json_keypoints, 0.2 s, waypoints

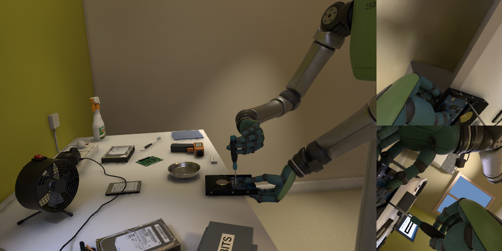R 575 -16 135, 89 45 -10, -45 90 2, 13, tips 14 30 126, 21 58 125, 4 58 123, -12 66 122, -27 70 109. L 527 -25 3, 84 -54 -6, -4 -18 98, 10, tips 16 -30 126, 22 -56 124, 4 -54 121, -12 -53 120, -28 -62 109. Camera 878 607 373, -25 -94 -24, -96 27 -4
{"right": {"points": [467.9, -69.2, 146.8, 582.0, -30.5, 134.9, 567.5, -1.1, 135.6], "thumb": [14.4, 30.3, 125.8], "index": [21.4, 58.4, 124.5], "middle": [3.6, 57.7, 123.4], "ring": [-12.3, 65.7, 121.5], "little": [-27.1, 69.6, 109.4]}, "left": {"points": [426.2, 39.8, 10.7, 526.5, -27.4, 18.2, 527.8, -22.1, -11.3], "thumb": [15.9, -30.2, 126.0], "index": [22.0, -56.4, 124.1], "middle": [3.8, -54.1, 121.5], "ring": [-12.4, -52.8, 119.8], "little": [-27.6, -62.0, 109.0]}}

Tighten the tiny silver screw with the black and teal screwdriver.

{"right": {"points": [480.9, -89.7, 146.8, 581.6, -24.8, 135.1, 569.5, -8.9, 135.5], "thumb": [16.7, 58.8, 115.5], "index": [20.4, 45.7, 119.5], "middle": [4.5, 46.7, 118.0], "ring": [-12.3, 65.3, 122.3], "little": [-27.0, 69.7, 109.4]}, "left": {"points": [426.1, 39.9, 9.5, 526.6, -26.3, 11.9, 527.5, -22.7, -7.7], "thumb": [15.3, -52.3, 119.0], "index": [21.0, -46.1, 119.9], "middle": [4.7, -50.3, 120.1], "ring": [-12.4, -52.6, 119.7], "little": [-27.3, -62.6, 108.9]}}
